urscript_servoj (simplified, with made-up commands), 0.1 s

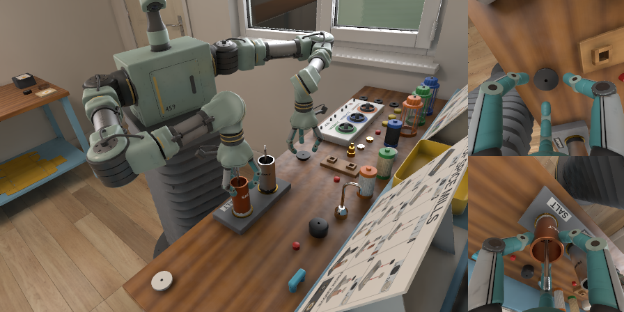R joints 86 15 -82 106 -133 120 114, 432 -5 122, 0 1 -100, -43 90 0, 45, tips 0 -29 145, 28 15 145, -26 15 145. L joints 80 75 -93 135 -132 101 56, 325 336 50, 0 0 -100, 90 43 0, 62, tips 0 39 146, 34 -20 147, -34 -19 147. Torso joints 322. Base. Camera 1023 -326 680, -73 39 -56, 54 84 -11
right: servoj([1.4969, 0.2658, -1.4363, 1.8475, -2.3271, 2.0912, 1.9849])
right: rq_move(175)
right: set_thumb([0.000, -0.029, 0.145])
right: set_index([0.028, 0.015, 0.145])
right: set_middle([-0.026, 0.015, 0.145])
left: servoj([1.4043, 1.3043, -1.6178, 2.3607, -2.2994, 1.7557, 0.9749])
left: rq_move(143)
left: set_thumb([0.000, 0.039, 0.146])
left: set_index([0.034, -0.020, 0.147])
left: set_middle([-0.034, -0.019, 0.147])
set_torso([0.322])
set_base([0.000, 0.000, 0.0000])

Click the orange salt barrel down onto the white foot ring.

right: servoj([1.5058, 0.2674, -1.4331, 1.8520, -2.3204, 2.0973, 1.9853])
right: rq_move(201)
right: set_thumb([0.000, -0.010, 0.138])
right: set_index([0.003, 0.002, 0.134])
right: set_middle([-0.001, 0.000, 0.133])
left: servoj([1.4060, 1.3059, -1.6170, 2.3654, -2.2999, 1.7581, 0.9769])
left: set_middle([-0.033, -0.020, 0.146])
set_base([0.000, 0.000, -0.0004])
